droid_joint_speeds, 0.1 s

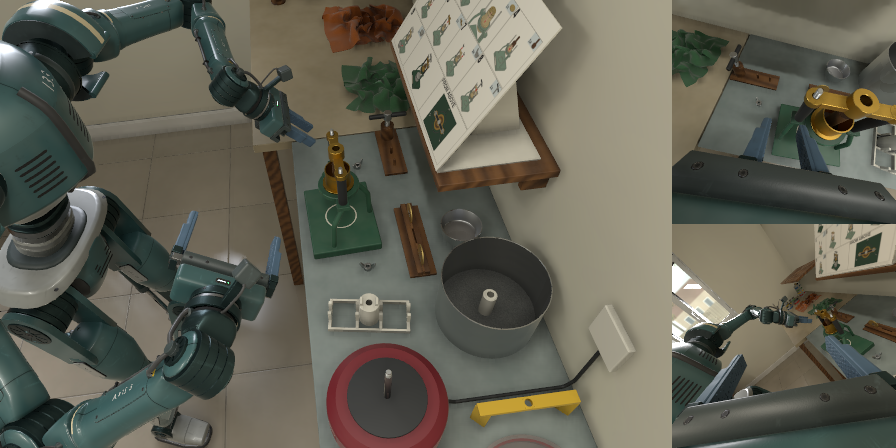R joints 40 37 -13 96 -58 85 -28, 454 -146 404, -8 98 -16, 91 0 -43, 110. L joints 65 62 -80 127 31 -82 -98, 479 274 216, 64 20 -74, 26 -97 -4, 36. Torso joints 480. Base. Camera 676 -550 965, -11 61 -79, 99 11 -6

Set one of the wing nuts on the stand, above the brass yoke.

[-0.01, 0.00, 0.00, 0.00, 0.00, 0.00, -0.01, 0.00, -0.11, 0.13, -0.16, -0.57, 0.22, 0.63, -0.21, 0.68, 0.003, 0.000, 0.000, 0.00]
